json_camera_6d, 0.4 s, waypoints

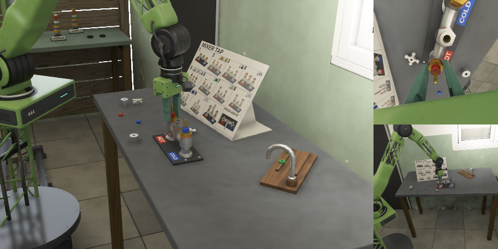R -46 -17 1397, 0 92 40, -63 31 -72, 33. Base. Camera 616, 0 -92 -40
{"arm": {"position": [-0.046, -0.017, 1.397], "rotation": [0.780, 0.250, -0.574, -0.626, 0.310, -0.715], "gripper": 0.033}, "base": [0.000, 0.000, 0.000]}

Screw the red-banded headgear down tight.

{"arm": {"position": [-0.046, -0.016, 1.398], "rotation": [0.766, 0.257, -0.589, -0.642, 0.305, -0.703], "gripper": 0.042}, "base": [0.000, 0.000, 0.000]}
